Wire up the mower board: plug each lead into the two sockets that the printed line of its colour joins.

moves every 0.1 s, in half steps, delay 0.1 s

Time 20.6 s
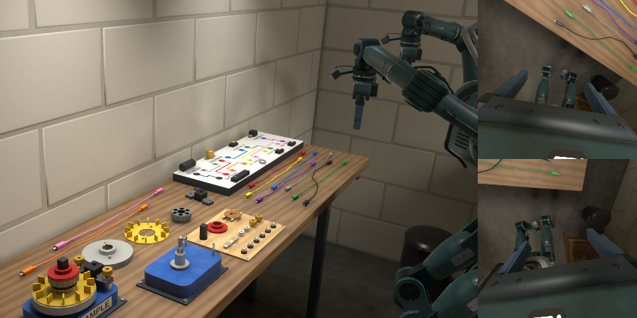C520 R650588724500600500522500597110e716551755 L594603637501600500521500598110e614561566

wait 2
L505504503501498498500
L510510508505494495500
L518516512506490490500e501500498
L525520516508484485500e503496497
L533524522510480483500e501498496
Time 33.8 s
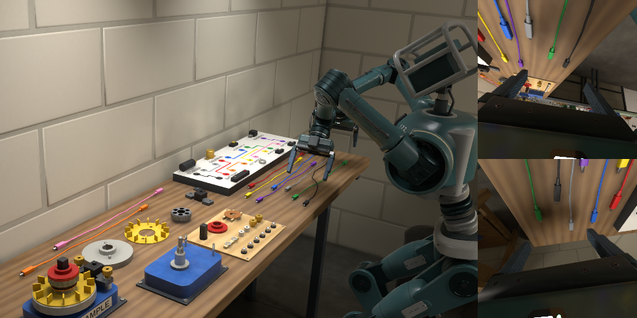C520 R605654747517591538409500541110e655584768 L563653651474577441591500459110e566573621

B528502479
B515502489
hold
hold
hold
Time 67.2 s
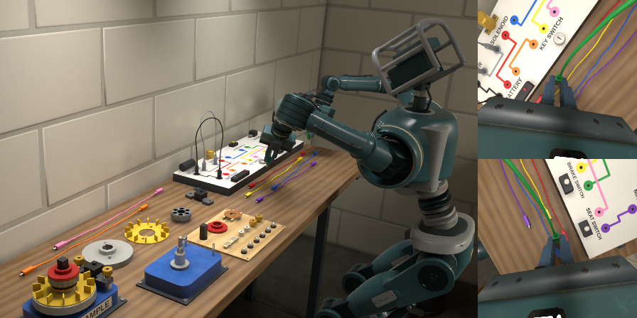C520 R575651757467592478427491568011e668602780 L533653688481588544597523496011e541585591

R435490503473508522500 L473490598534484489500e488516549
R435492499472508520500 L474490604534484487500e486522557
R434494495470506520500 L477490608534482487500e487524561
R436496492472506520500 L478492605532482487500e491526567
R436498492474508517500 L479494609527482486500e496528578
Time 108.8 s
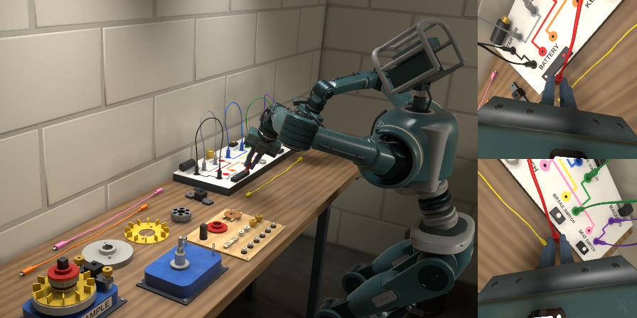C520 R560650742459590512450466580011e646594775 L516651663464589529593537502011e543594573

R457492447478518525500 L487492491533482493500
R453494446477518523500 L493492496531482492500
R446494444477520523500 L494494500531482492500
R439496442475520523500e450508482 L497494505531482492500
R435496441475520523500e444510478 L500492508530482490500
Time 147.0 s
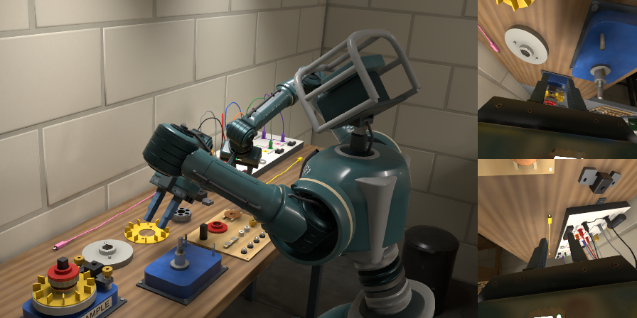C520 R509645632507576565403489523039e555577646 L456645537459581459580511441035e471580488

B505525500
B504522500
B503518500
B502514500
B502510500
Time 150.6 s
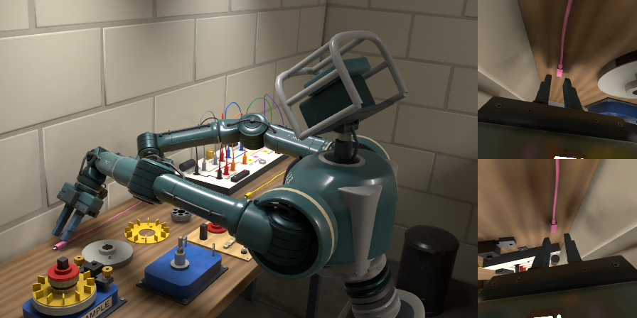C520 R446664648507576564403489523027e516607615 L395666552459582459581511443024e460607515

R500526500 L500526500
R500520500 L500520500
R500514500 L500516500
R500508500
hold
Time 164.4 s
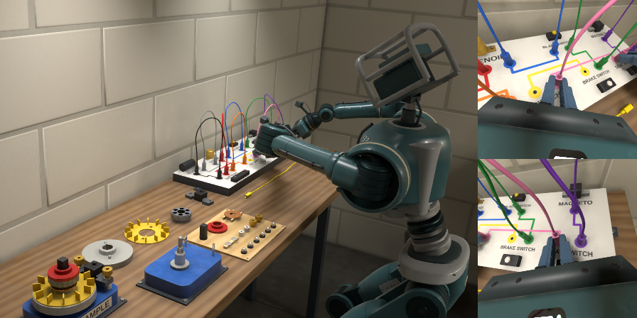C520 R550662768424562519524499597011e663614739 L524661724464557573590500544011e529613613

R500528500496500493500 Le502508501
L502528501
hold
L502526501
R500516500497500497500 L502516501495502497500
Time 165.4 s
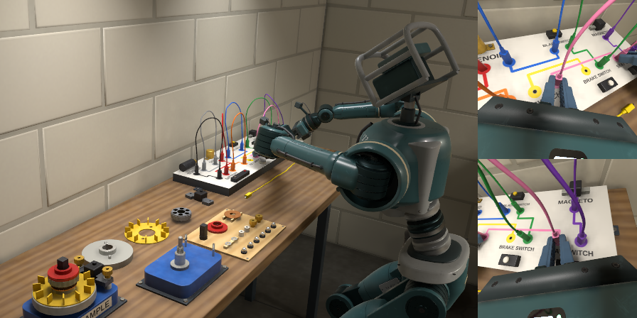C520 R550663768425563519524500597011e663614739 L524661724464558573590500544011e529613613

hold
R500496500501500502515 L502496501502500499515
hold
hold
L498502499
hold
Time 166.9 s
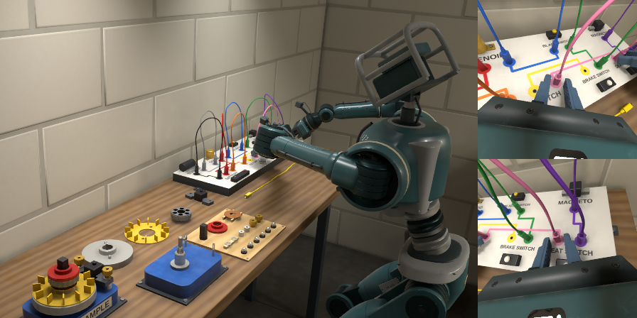C520 R551662768425563519524500597026e664614738 L525660723464558573590499544026e528613612

R528474490510484477503 L512478468471512501503e502452491
R523480492511482470500 L509482471467514499500
R518484491513480470500 L507486471467514499500
R516484490513480470500 L505484472467514501500
R516484490513480470500 L504486468467514501500
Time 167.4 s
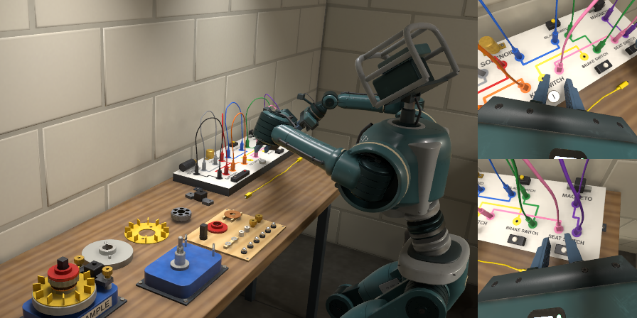C520 R558655765437576516510487599029e666612738 L528654715471573561594509534029e528601609

R516484490513482470500 L503486466467514501500
R515484488513482470503 L502486462465514501503
R515486486513482470500 L501486458465514501500
R515486486513482470503 L498486455467514501500
R512486484513480472500 L495488452467514501500
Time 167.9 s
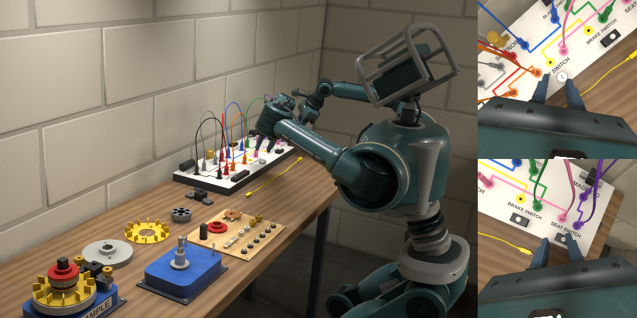C520 R562651762456588516489477597032e659608739 L529650706476588542597518518032e530597610

R512488482513480472500 L494488448467512501503e506480498
R511488480513482470500 L493488442467512501500e503482497
R511490478513482470503 L490490439467514501500e500486494
R509492479513482470500 L487492435467514501500e500484492
R508492477513482470500 L487492435465514501500e500488492
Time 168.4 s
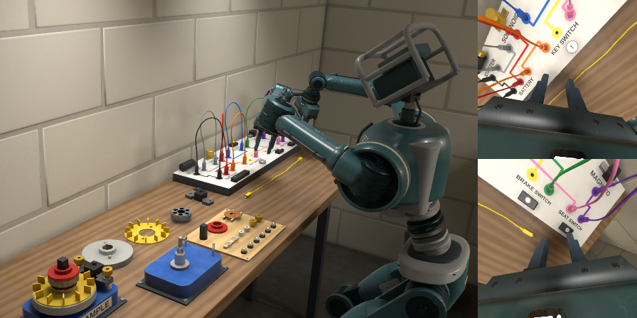C520 R566647757481596521463473589036e651602739 L527647690480597513598521497035e530593608

R508494475513482470500 L486496433467514501500e495492491
R506498476513480470500 L484498432467512501500
R504500476513480470500 L484500432467512501500
R504502478513482470500e460476490 L484504434465514501500
R504508478513482470500 L485508436465514501500
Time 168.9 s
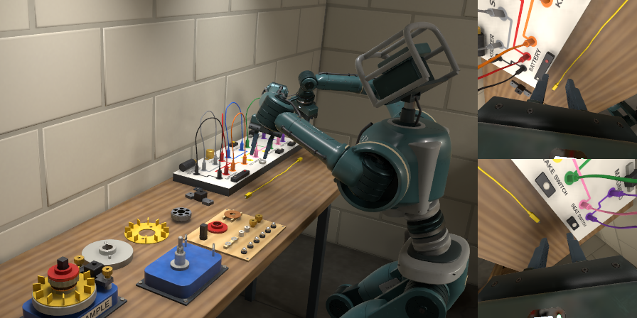C520 R568646751501595530443476578036e641596738 L524646673479597489596518481035e529590605

R504510478511480470500 L486512440467514501500
R503516481511482470500 L485516444467514501500e504492499
R502520483513482472500 L486520448468514502500e512482507
R502526485513482470500 L488524456468514502500e514488515
R500530485511482472500 L490530461467512501500e516498521
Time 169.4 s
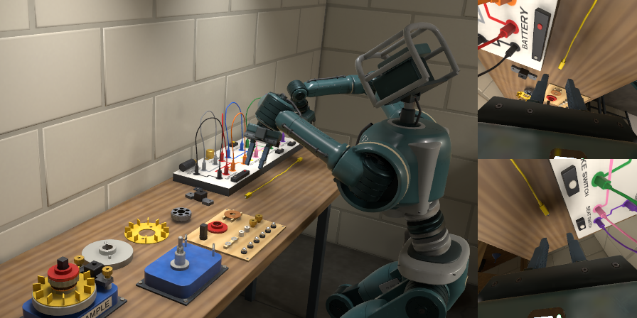C520 R569649745523587544423488563036e629592735 L519650655474588460592509461035e529589604

R499538488510484477500 L492538469473510499500e510512520
R500542492507488481500 L494540477480508501500
R501536496503494489500 L496536486488506501500
R501528498501498496500 L497528495
R500516500 L499518498
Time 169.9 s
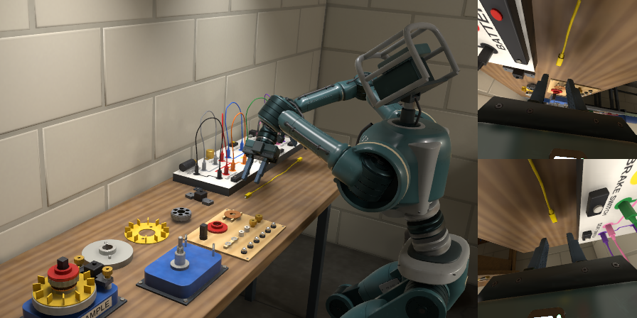C520 R569658742533577554415500552036e620594733 L517659648469577444588500452035e531592609

R500508500 L500508500500500500500
hold
hold
hold
R500508500500496500485 L500508500500500500486
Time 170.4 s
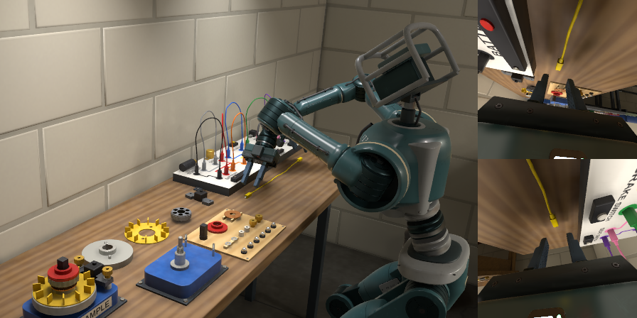C520 R569661742534577554415500552036e619595733 L517662648469577444588500452035e531593609

R500516500502494499500 L498518499
R500526500 L498526499
R500532500500496500500 L498530501500498500500
R500532500 L500530500
R500528500e494506500 L502528499
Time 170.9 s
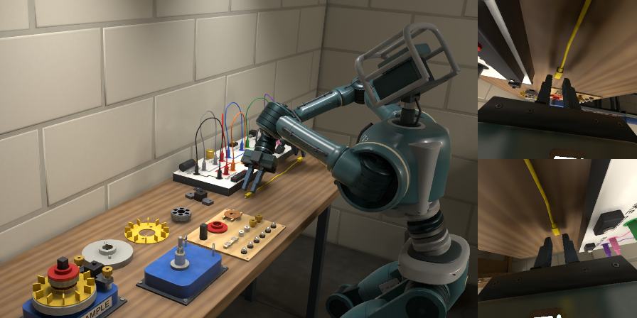C520 R569667742532576556413500549021e618598733 L517668647470576443588500453021e530596610

R500522500 L500522500
R500516500 L500516500
L498512501
hold
hold
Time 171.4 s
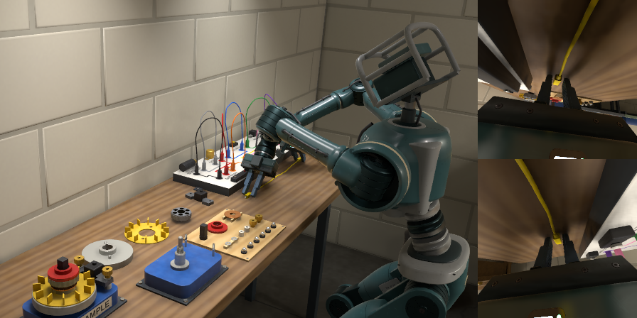C520 R569671742531576556412500548021e617599733 L517671647469576443588500453021e530599611

R498502501500500500479 L498512501502500499479
hold
hold
hold
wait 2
R500484500499500502500 L499496502504502499500e500486494
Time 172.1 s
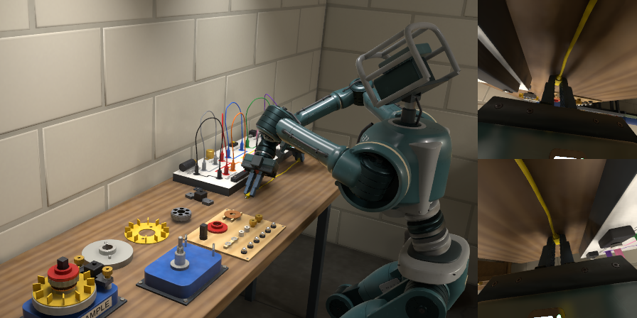C520 R569671742531576556413500548011e617599733 L517671647469576443588500453011e530599611

R501466498496500507500 L501478504510500499500e498472486
R501462496488500518500 L505468505523498500500
R501470498482502527500 L508470506533498499500
R500476500482504532500 L504476507537498500500
R500480500482504534500 L505480509538496502500
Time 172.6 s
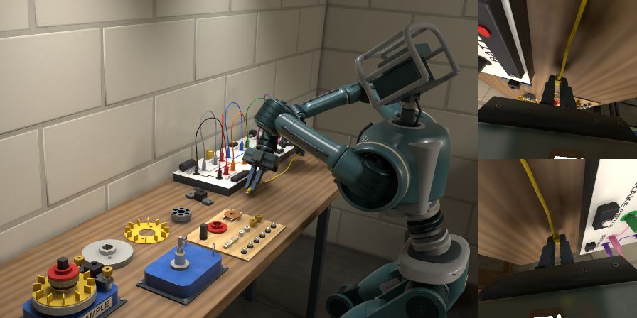C520 R569664742521584550413493549011e626597736 L518665648470584455588507454011e528592604

R498482499482506534500 L505482511538494502500
R498482499482506534500 L506484513538494502500
R496484499482508532500 L504486515538492502500e490478455
R496484501482510532500 L505484517536492503500
R494484502480510532500 L506486521535490501500
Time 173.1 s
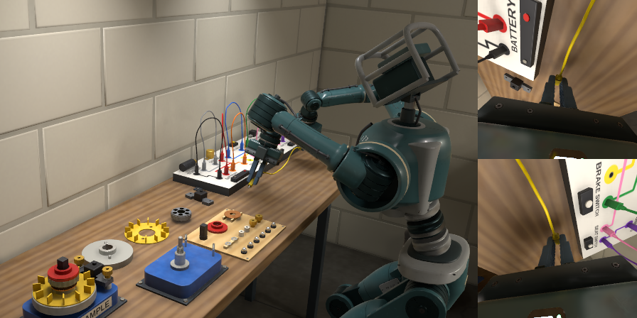C520 R569659741495594534421476557011e644600739 L519661652469594486590524465011e523586590

R494486500480510532500 L508486523537490500500
R491486498481512530500 L507486525537488498500
R491486498481514530500 L507486527537486498500
R492488500479514528500 L508488529535486499500
R490488501479516528500 L507488533535486499500
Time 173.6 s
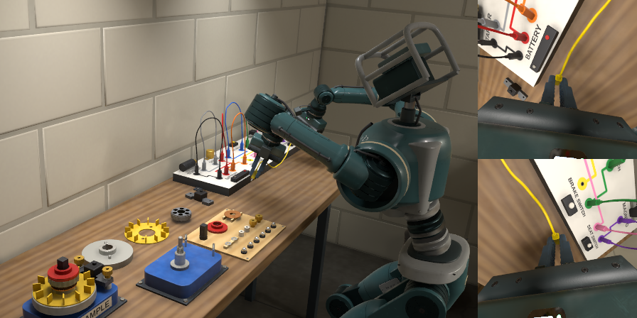C520 R567655741470593519437466570011e658606739 L521656658469594515593533485011e521584581

R488486501478516527500 L507488535534484497500
R486486502478516527500 L508490537534484495500e498502494
R485488500478518527500 L507490542534482495500
R483490498478520525500 L509488547534482495500
R480490495475520523500 L512488553533482493500
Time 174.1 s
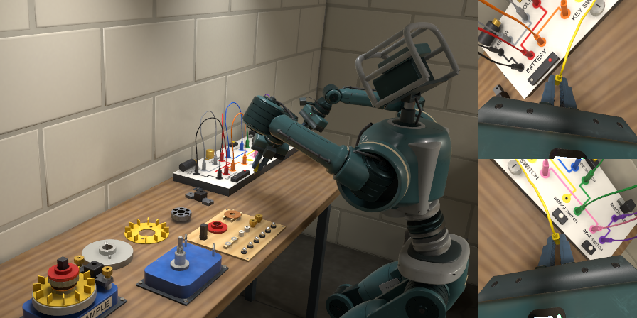C520 R564652741451587508456467584011e666611738 L523653667467587537594532508011e520585578

R475490492475518523500 L511488557533480493500
R475492490477518521500 L512490559533480491500
R472496489474520519500 L513492563532480489500e503518534
R470496487474522519500e502498499 L511492565532480489500
R468498488474522519500e494496502 L509492566530478490500
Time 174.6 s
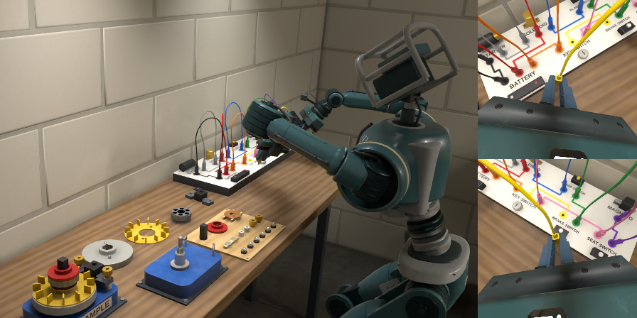C520 R557650739433574500481483597011e669613737 L526650684464574557592517536011e520590586

R465498493477524516500e486494504 L506496569526476489500
R460504498480528511500 L499498575520472490500
R455510508489534507500 L490504577511466495500
R453518517496536501500 L482510573504464499500
R449522520498530501500 L475516563502472501500
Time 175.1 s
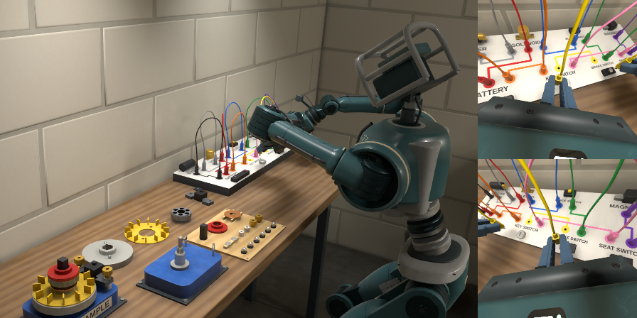C520 R546651738424565506508499600011e663611738 L526650703455565561580500560011e525597602

R453524519500520500500 L470520549501482502500
R463520516500510500500 L471520532500490500500
R476516513 L480516518
R488510507 L488510507
R495504503 L492506502
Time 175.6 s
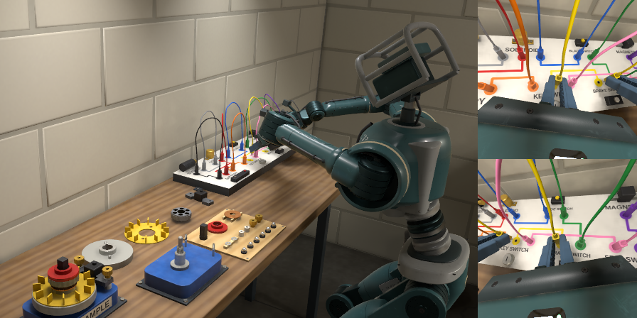C520 R535656743426564518524500597011e650609740 L520654715446565553570500572011e532604615

L498502501
hold
hold
hold
hold
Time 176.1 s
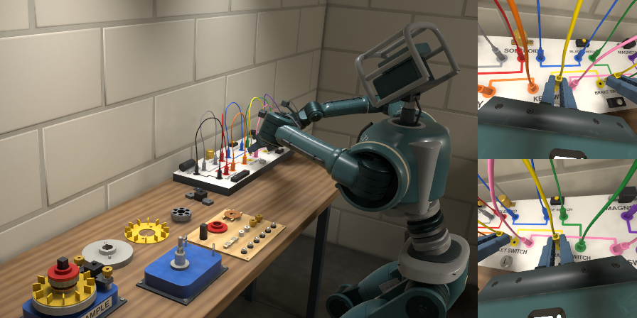C520 R535657743426564518524500597011e650610740 L519655716445565553570500572011e532605615

hold
hold
hold
R502506499501502502500 L501506496
R502514499 L502512493e499496498
R502516499501500502500 L502514493
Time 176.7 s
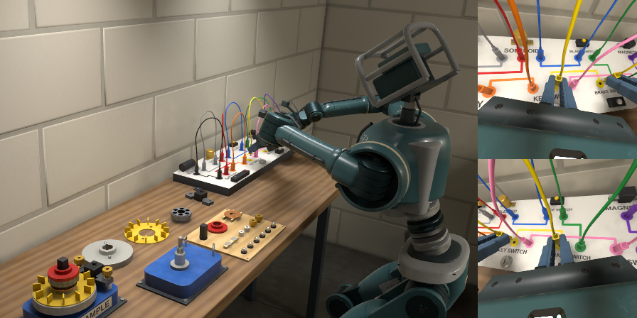C520 R535657743426564518524500597011e650610740 L519655716446565554570500572011e532605615

R502514499 L501512498
R500514500 L499514498
R500516500 L500516500
R500516500e494496500 L500516500499500498500
R500520500499500498500e492498500 L500520500
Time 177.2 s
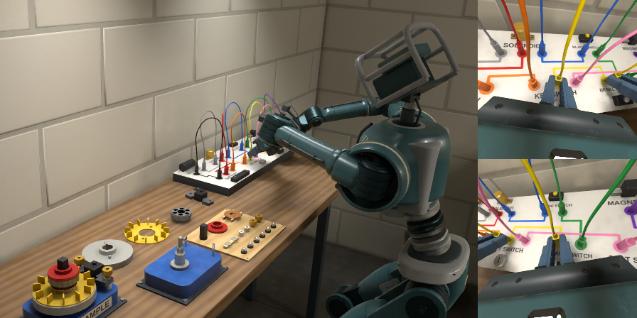C520 R535661743425563519524500597011e650612740 L519659714445564553570500572011e532606615

R500530500498500494500 L500528500495500495500
R500538500497500490500 L502534501
R500534500 L502532499495500495500
hold
hold
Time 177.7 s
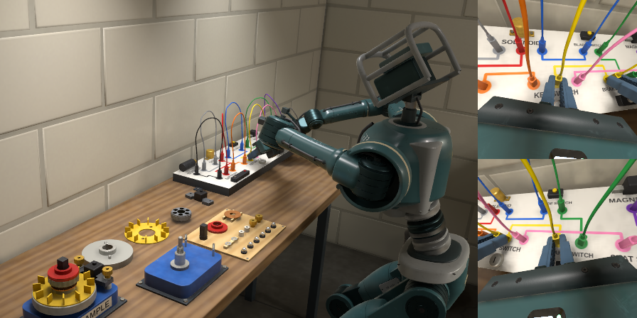C520 R535663743425563519524499597011e649611741 L519661714445565553569499572011e532607616

R501516502497500495500 L502516501495500497500
R501504502498500499500 L502504501498500499500
R500500500 L502498499
R500496500500500500500 L502496499500500500500
L502494499
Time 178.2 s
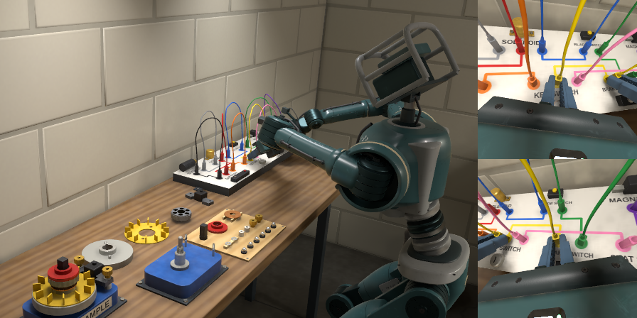C520 R535663743425563519524500597011e649612741 L519661715446565553569500572011e532607615

hold
hold
R500496500500500500515 L502494499500502500515
hold
hold
hold
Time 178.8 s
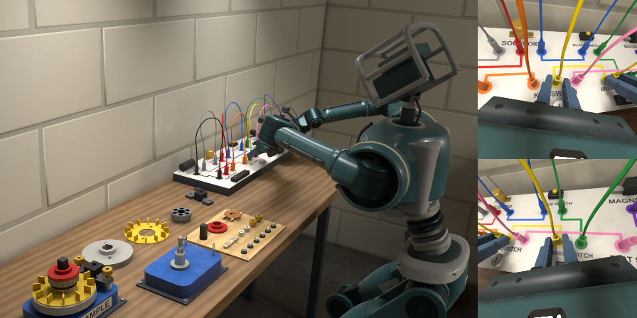C520 R535662743425563519524500597019e649611741 L519660715446565553570500571021e532606615

hold
L500502500
hold
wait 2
R517488495 L512488491
R534472489 L527472478
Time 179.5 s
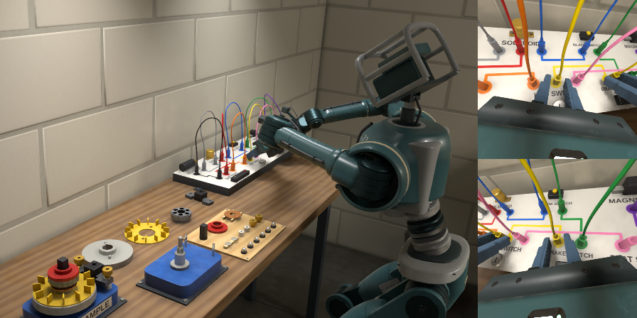C520 R535662743425564519524500597026e649611741 L520660714446565553570500572026e532607615

R556454479 L546452463e495456481
R573444472500500500511 L560442453502498499511e498442476
R585440469 L568440446
R585446471502500499522 L567444443500500500524
R575462480 L556460446
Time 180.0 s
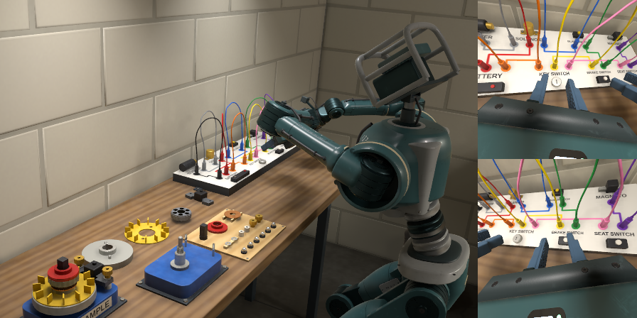C520 R554648737425563519524500597041e667613738 L534647703446565554570499572040e530595610

R563478489 L541476452
R541498499 L524496465
R522510506 L506510478
R510512508 L499512488
R503508505 L498508494e502496499
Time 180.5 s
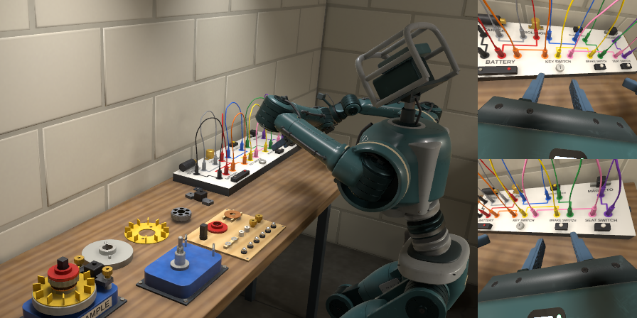C520 R566646735425563519524499597050e681618732 L542644693446565553570499572050e529591605

hold
hold
hold
hold
hold
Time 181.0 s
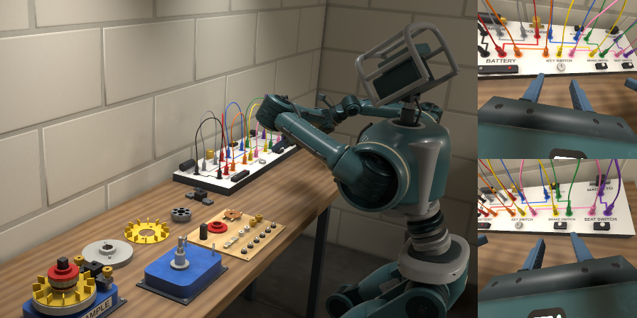C520 R566646736425563519524499597050e682619732 L542644692446565553570499572050e529590605

hold
hold
hold
hold
hold
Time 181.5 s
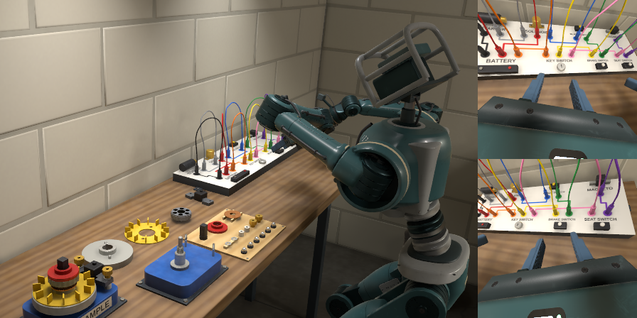C520 R566646736425563519524499597050e682619732 L542644692446565553570499572050e529590605

done
